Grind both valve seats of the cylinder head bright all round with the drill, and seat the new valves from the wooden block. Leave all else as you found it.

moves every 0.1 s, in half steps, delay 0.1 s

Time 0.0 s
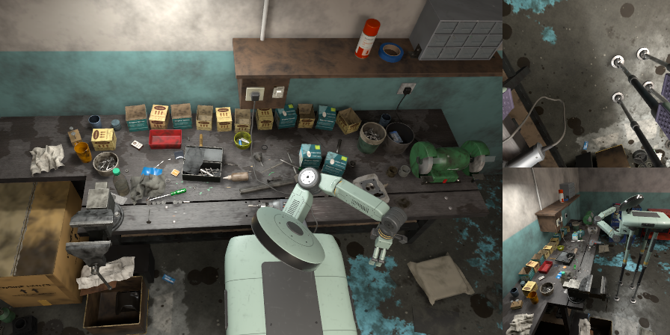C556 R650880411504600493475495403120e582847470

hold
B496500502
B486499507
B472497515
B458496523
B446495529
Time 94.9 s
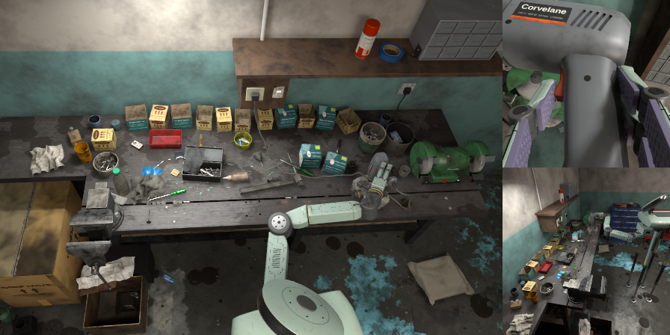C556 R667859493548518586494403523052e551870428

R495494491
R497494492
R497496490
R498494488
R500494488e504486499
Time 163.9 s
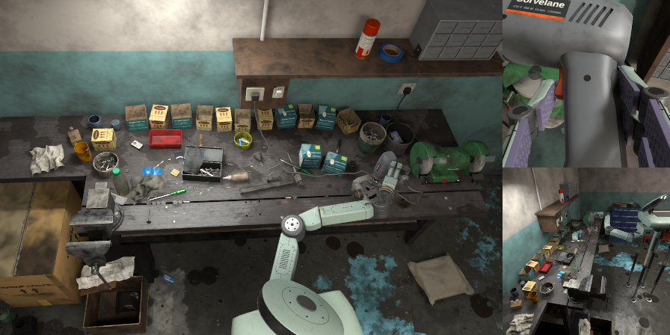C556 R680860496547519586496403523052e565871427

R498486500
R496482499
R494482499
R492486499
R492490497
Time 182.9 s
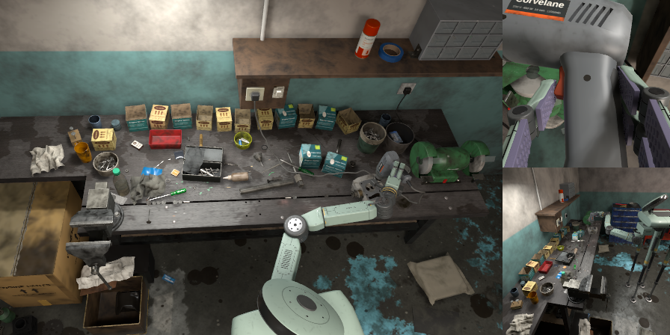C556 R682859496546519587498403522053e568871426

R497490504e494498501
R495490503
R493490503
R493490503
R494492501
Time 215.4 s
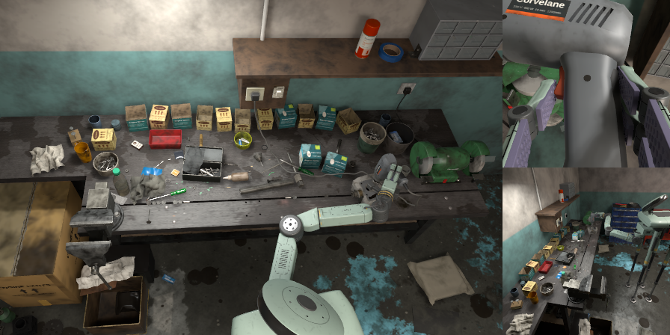C556 R679861493547516587495402520052e563873427

hold
hold
hold
hold
hold
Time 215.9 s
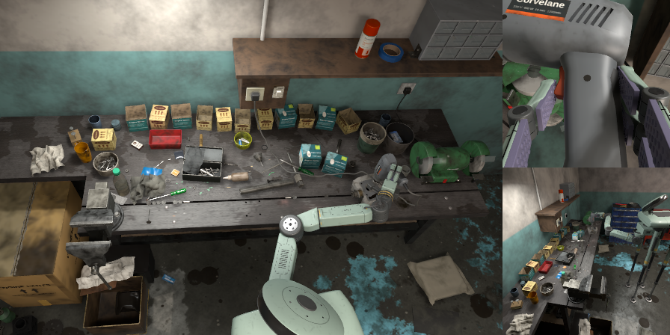C556 R679861493547516587495402520052e563873427

hold
hold
hold
hold
hold
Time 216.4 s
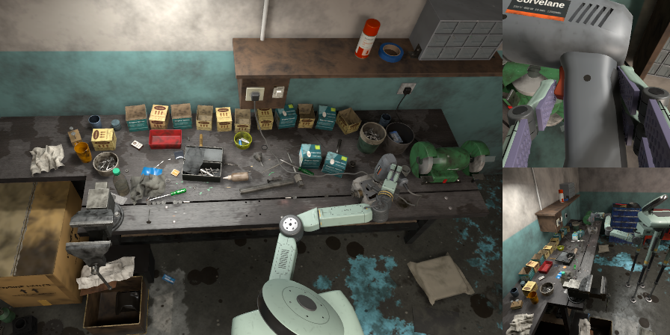C556 R679861493547516587495402520052e563873427

hold
hold
hold
hold
hold
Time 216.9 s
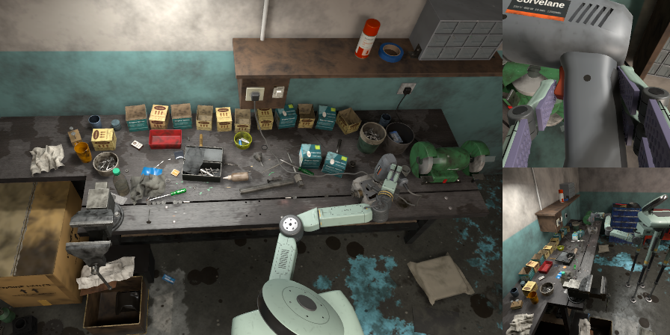C556 R679861493547516587495402520052e563873427

hold
hold
hold
hold
hold
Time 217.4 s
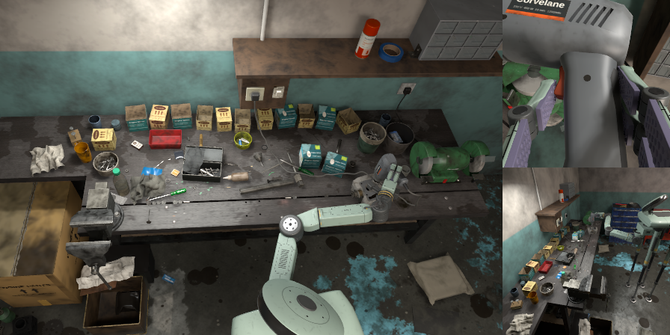C556 R679861493547516587495402520052e563873427

hold
hold
hold
hold
hold
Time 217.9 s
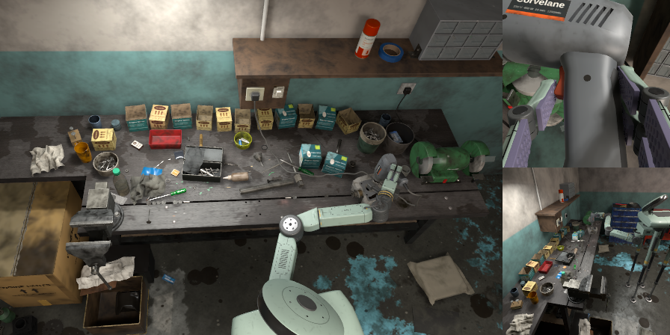C556 R679861493547516587495402520052e563873427

hold
hold
hold
hold
hold
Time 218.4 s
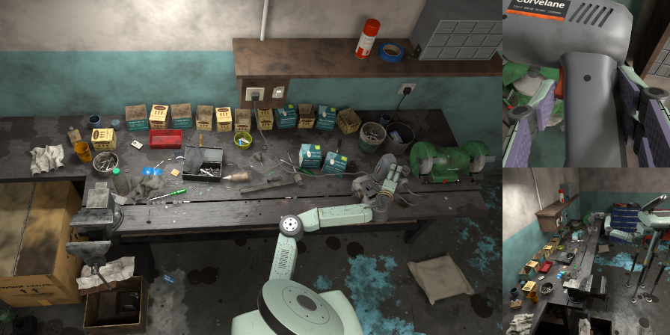C556 R679861493547516587495402520052e563873427

hold
hold
hold
hold
hold
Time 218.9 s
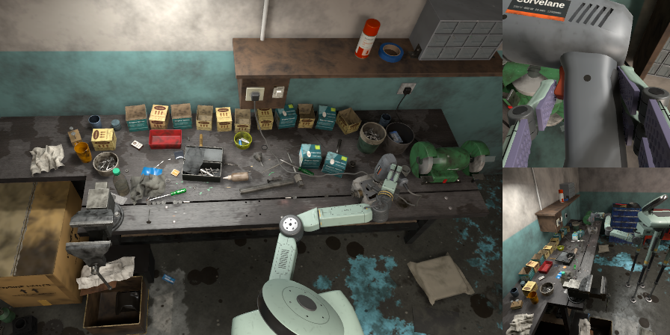C556 R679861493547516587495402520052e563873427

hold
hold
hold
hold
hold
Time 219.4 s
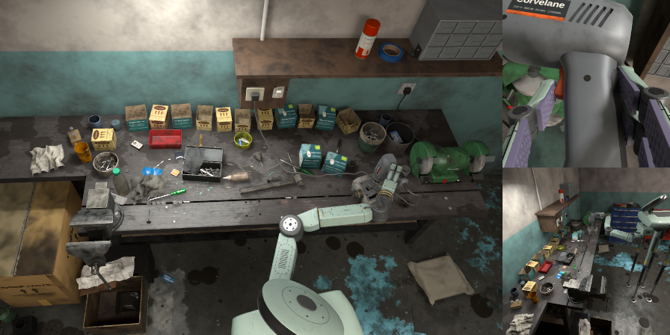C556 R679861493547516587495402520052e563873427

hold
hold
hold
hold
hold
